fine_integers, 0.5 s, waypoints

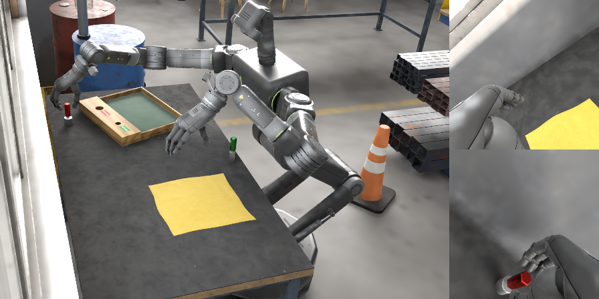R 731 -279 85, 0 0 -100, 100 -5 0, 36, tips 15 22 124, 21 74 126, 4 73 125, -12 72 122, -28 73 109. L 505 322 221, 0 0 -100, -100 0 0, 96, tips 15 12 123, 21 -106 124, 4 -106 125, -13 -107 122, -28 -104 102. Base. Camera 1064 1587 1074, -40 -75 -53, -90 43 8
73134,-27865,8451,22774,21608,-51,3637,1526,2170,12408,2095,7354,12573,409,7260,12528,-1240,7158,12175,-2760,7332,10906,50539,32226,22121,22201,-22194,-14,9600,1507,1203,12308,2108,-10567,12423,401,-10620,12530,-1251,-10691,12154,-2810,-10437,10222,0,0,0

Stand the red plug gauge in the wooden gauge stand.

73063,-27946,7429,22728,21703,32,2920,1523,2546,12404,2092,6710,12535,412,6835,12501,-1240,6845,12175,-2759,7022,10907,50503,32298,22158,22208,-22196,-7,9600,1507,1203,12308,2108,-10567,12423,401,-10620,12530,-1251,-10691,12154,-2810,-10437,10222,0,0,0
